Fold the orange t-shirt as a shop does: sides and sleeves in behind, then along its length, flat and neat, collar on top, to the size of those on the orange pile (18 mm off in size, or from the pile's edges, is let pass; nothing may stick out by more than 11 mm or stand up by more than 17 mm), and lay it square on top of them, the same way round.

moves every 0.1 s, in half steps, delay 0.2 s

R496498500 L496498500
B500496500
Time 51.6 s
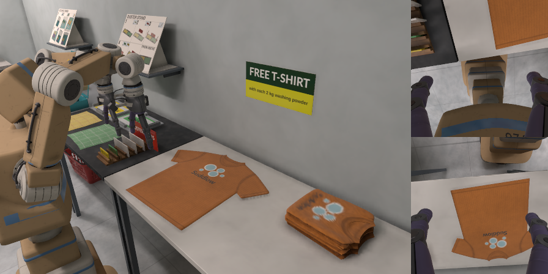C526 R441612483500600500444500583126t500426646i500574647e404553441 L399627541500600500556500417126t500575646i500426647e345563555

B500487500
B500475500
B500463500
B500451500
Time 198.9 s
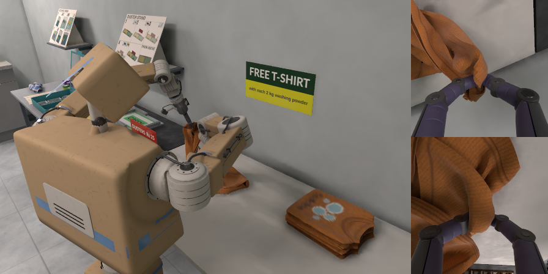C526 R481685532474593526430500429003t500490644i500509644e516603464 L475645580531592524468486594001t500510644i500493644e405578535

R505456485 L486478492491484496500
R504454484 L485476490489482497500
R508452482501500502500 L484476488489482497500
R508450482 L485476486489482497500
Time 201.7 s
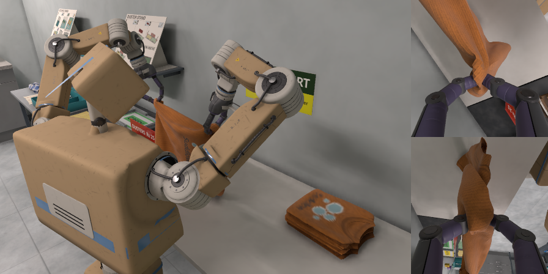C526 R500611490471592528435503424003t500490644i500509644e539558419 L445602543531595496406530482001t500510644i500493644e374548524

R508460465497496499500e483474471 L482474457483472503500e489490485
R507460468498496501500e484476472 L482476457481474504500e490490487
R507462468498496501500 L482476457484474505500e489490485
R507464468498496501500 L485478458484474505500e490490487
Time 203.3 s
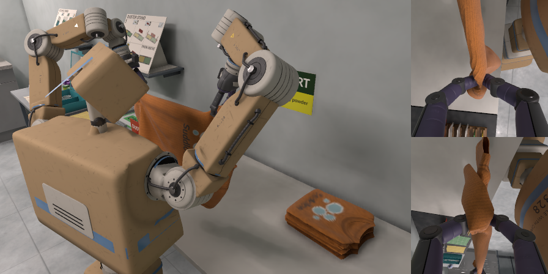C526 R505589470468592522442498419003t500490644i500510644e528544400 L436589517528594481432505427001t500510644i500493644e363542515

hold
hold
hold
hold
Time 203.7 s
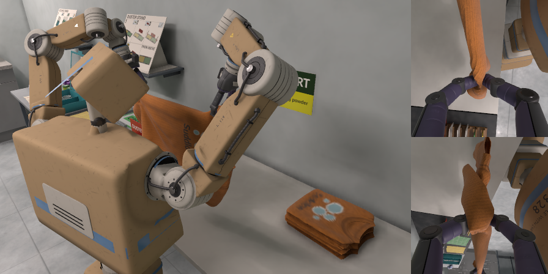C526 R505589470468592521442498419003t500490644i500510644e528544400 L436589517528594481432505427001t500510644i500493644e364542515

hold
hold
hold
hold
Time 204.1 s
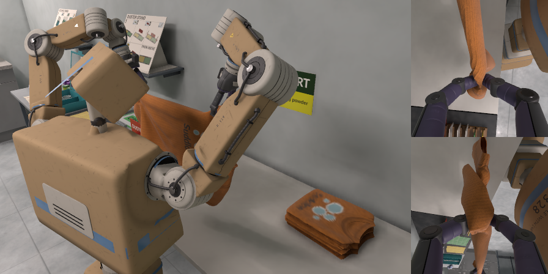C526 R505589470468592521442498419003t500490644i500510644e528544401 L436589517528594481432505427001t500510644i500493644e364542515

hold
hold
hold
hold
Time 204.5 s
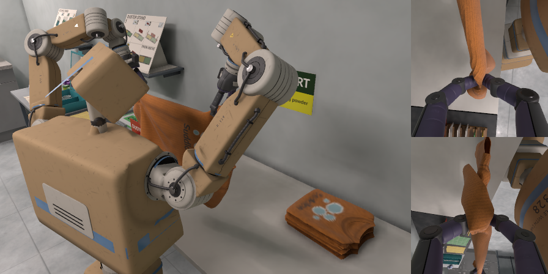C526 R505589470468592521442498419003t500490644i500510644e528544401 L436589517528594481432505427001t500510644i500493644e364542515

hold
hold
hold
hold
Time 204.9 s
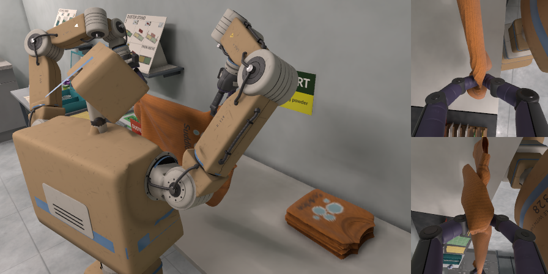C526 R505589470468592521442498419003t500490644i500510644e528544401 L436589517528594481432505427001t500510644i500493644e364542515

hold
hold
hold
hold
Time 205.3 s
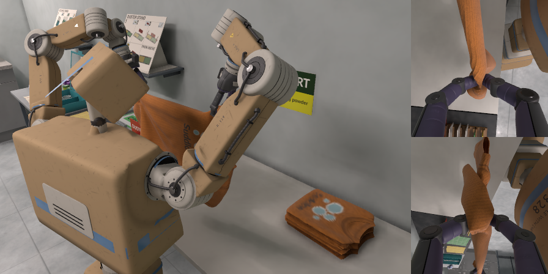C526 R505589470468592521442498419003t500490644i500510644e528544401 L436589517528594481432505427001t500510644i500493644e364542515

hold
hold
hold
hold
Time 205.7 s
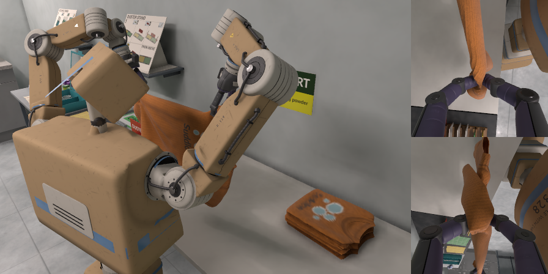C526 R505589470468592521442498419003t500490644i500510644e528544401 L436589517528594481432505427001t500510644i500493644e364542515

hold
hold
hold
hold
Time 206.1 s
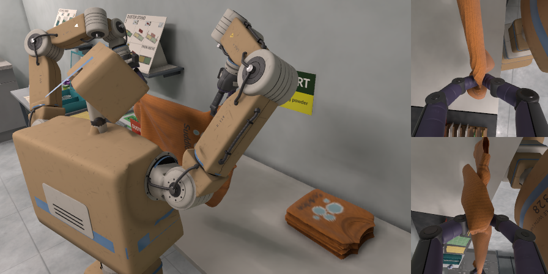C526 R505589470468592521442498419003t500490644i500510644e528544401 L436589517528594481432505427001t500510644i500493644e364542515

R498506497 L495506499500502500500
R501514497 L494514501501502497500
R501518497502500499500 L493520504500504496500
R502520499 L493520504500502496500
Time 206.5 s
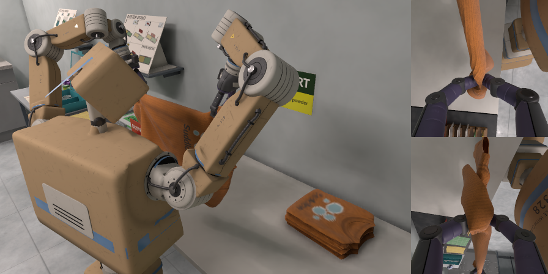C526 R505590470468592521442498419003t500490644i500510644e529544400 L436590517528594480431506427001t500510644i500493644e363542516

R502522499e515514494 L493522504500502496500
R503524498 L494524506500504496500
R504526500502500499500 L494528506500504496500
R505530501 L497530506500502496500
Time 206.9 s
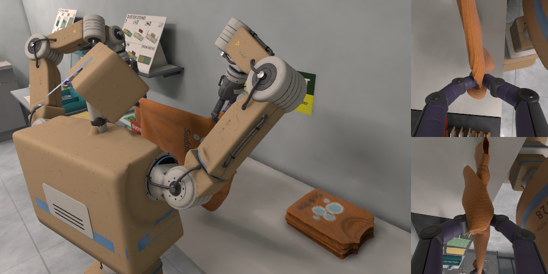C526 R506595470468592522442499419003t500490644i500510644e532547400 L435595518531593480430508429001t500510644i500493644e360546521

R504532502502502499500 L500532507501500497500
R505534504502502499500 L502534508
R508538509503500498500 L504538511503500498500
R511542515502500496500 L507542517e500516516
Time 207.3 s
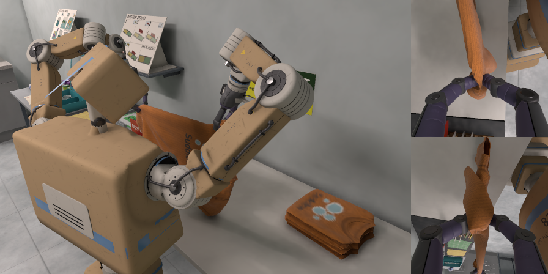C526 R507601471469592523441500419003t500490644i500509644e536551399 L435602520533592479429510430001t500510644i500493644e357551526

R515544521502502496500 L513544522503500498500
R521548527502502496500 L517548529503498498500
R524552533504502495500 L522552534505498497500
R527556538504502495500 L526554540508498498500
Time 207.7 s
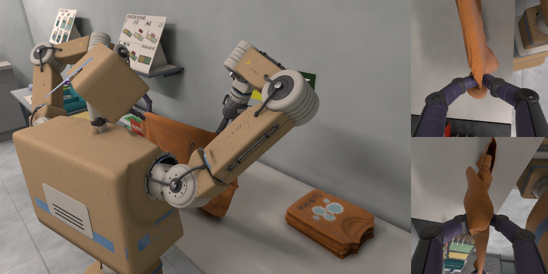C526 R510611475470592525441503419003t500490644i500509644e540555401 L438611524534592481429512430001t500510644i500493644e357555529

R531558542504502495500 L529556546508498498500
R534558547506502494500 L531558549508498498500
R536558551508502493500e507520540 L533558553508498498500
R537560552507502492500e504520542 L534558554507498496500
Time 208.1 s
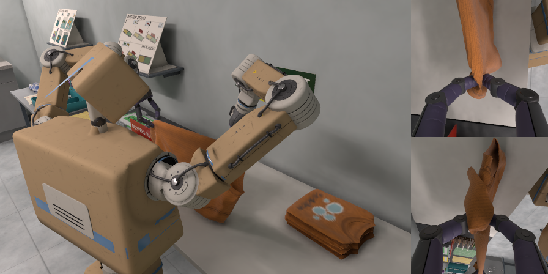C526 R516623484473592527440506420003t500490644i500509644e543559408 L444623533535592485430515430001t500510644i500492644e362559534

R538560554507502492500 L534560554510498497500
R538560554507502492500 L535560556510498497500
R536556551507502492500 L534556554510498497500e540526514
R536556551507502492500 L533558553510496497500e542528513
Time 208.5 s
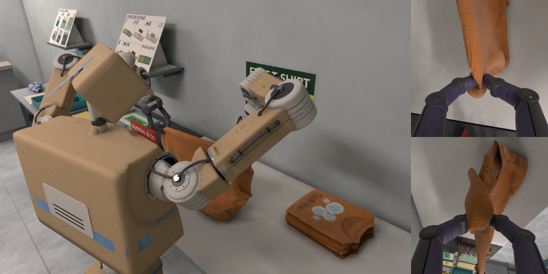C526 R523636496477592531440512421003t500490644i500509644e544564416 L452636544537593490431520430001t500510644i500492644e370565539

R535554549507502492500 L531554549511496496500e539530512
R533552545507504492500 L530552547511498496500
R532552544507504492500 L530550547511498496500
R532550544508502491500 L530550547512498497500
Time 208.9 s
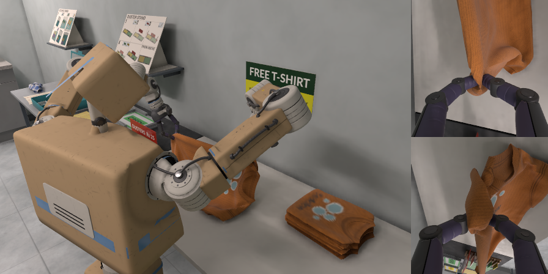C526 R531648506482592534440517422003t500490644i500509644e544570425 L459648555539592496433525431001t500510644i500492644e378571541

R532548544507502489500 L529550546512498497500
R532548544507504489500 L529548546512496497500
R531546545507504489500 L527546547512496497500
R530542543509502488500 L528542544514498496500
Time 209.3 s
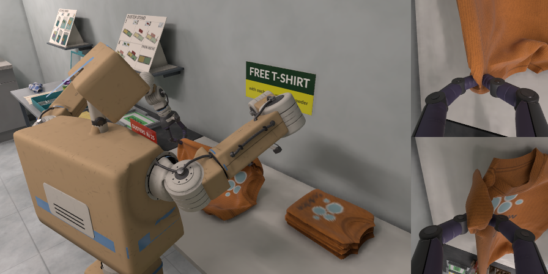C526 R538659516488592538440524424003t500489644i500509643e544577433 L466659565540592503434531432001t500510644i500492644e386578543

R528538539508502486500 L526540540514498496500
R526536536507504489500 L524536537512496497500
R525534534507504489500 L521534536513496499500
R524530530506502490500t500524487 L519530533513498499500
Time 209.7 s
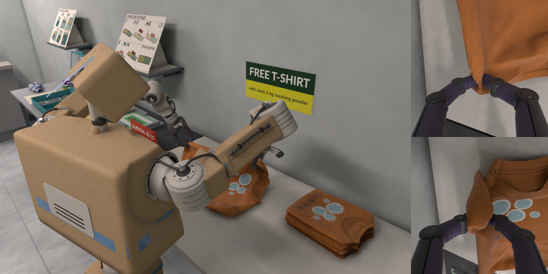C526 R544668525495590543441532426003t500489644i500509643e541584441 L472668574542590511436538434001t500510644i500492644e393585543

R521526527506502490500 L517526529511498498500
R520526526506504490500 L516524528511498498500
R519522524506502490500i500468480 L515522526511496498500
R515520521506502490500t500524486e486540524 L514520524511498498500
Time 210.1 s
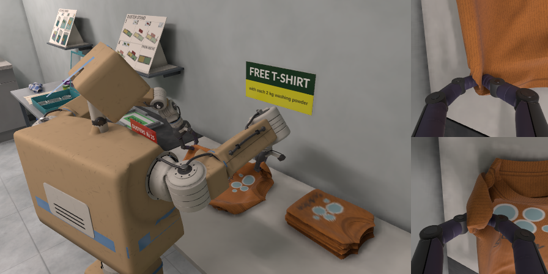C526 R548675532501589546442538428003t500489644i500509643e538591447 L477675581542589518437543435001t500509644i500492644e400592542

R514518520504502491500e481544523 L513518522511498498500
R515516517504502491500 L511516519511498498500
R514512515505502493500 L510512517509498499500
R510510513505502493500 L508510514507498500500
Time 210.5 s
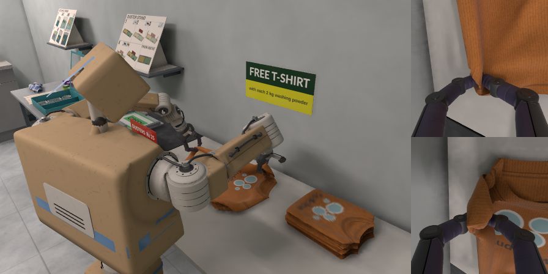C526 R552680538507587548443543430003t500489644i500509643e535598451 L480680586542587524438547437001t500509644i500492644e405598540

L502506508504498500500
R500498500
hold
hold
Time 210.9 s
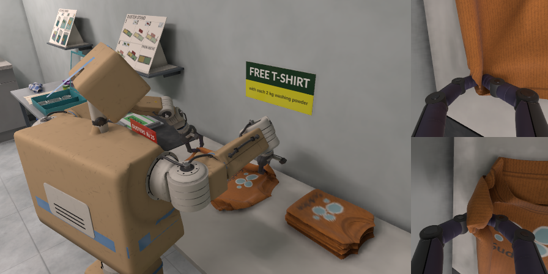C526 R554682540510586550444547431003t500489644i500509643e533602453 L482682589542586528439550438001t500509644i500492644e409602538

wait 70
Rt500523487i500469481 Li500532479
Rt500513493i500481490 Lt500489494i500519489
Rt500493500i500505500 Lt500508500i500495499
Rt500481502i500520503 Lt500520502i500479502
Rt500479502i500524503 Lt500523503i500475503
Rt500482501i500523503 Lt500517502
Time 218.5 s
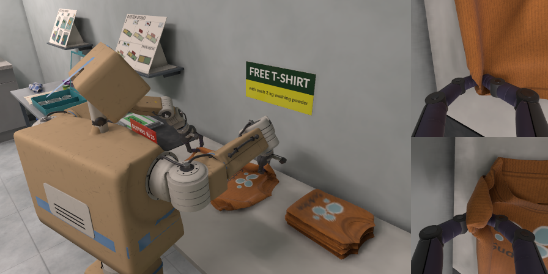C526 R554682540511586550444547431005t500488644i500509644e533602453 L482682589542586528439550439002t500511644i500492644e409602538

Rt500494500i500510501 Lt500506500i500491501
Rt500500499i500502500
Rt500503500i500498500 Lt500499500
L497494495
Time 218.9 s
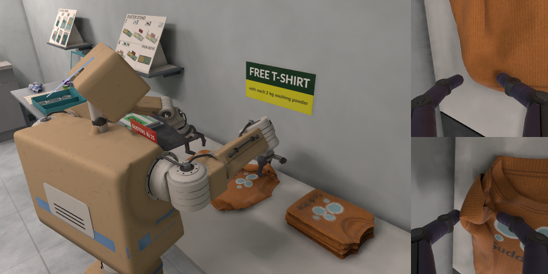C526 R554682540511586550444547431050t500466646i500533647e533602453 L482682589542586528439550439047t500532646i500469647e409602538

hold
R497494495 L496494498
L496494498
R498492497 L496492498
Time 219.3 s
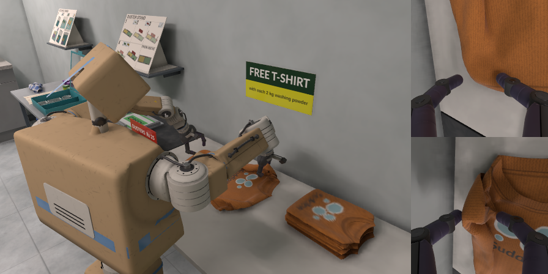C526 R554682540511586550444547431045t500469646i500531647e533602453 L482682589542586528439550439046t500531646i500469647e409601538

R498490497 L495490496502502499500
R497484495 L494484494503504501500
R496478493 L494478494504506502500
R495472491 L495472491505510504500
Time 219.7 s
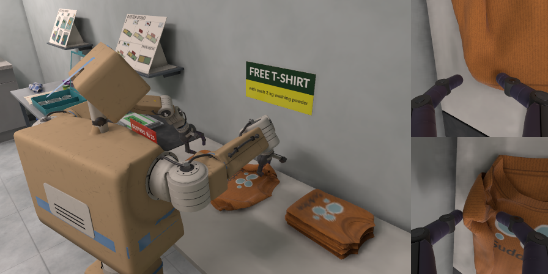C526 R554680540511586550444547431045t500469646i500531647e533601453 L482680589543586528439551439046t500531646i500469647e408601538

R494466490 L494468490507514505500
R494464490 L492464491507516505500
R491464489 L492464491508518507500
R491468489 L491468489508520507500
